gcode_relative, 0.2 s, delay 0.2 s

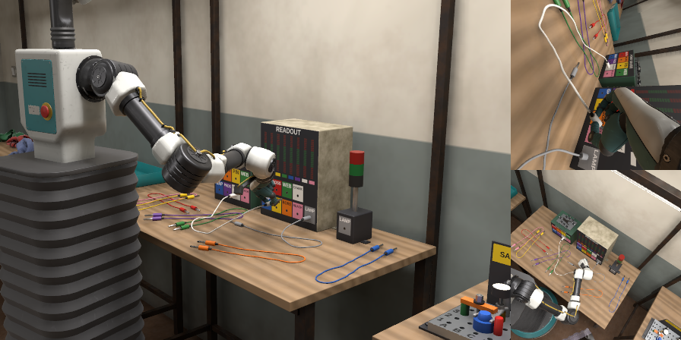R 446 -395 942, 54 -24 -81, 40 92 -1, 2, tips 17 33 107, 18 57 109, 7 45 63, -10 42 56, -22 41 51. Base. Camera -1027 -1400 1435, 79 57 -21, 59 -81 0

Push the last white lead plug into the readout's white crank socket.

G91 G1 X21.6 Y-5.3 Z-4.1 A-0.2 B0.5 C1.9 S0.0
M100 (thumb) -1.0 -1.9 0.9
M100 (index) -0.6 1.0 1.0
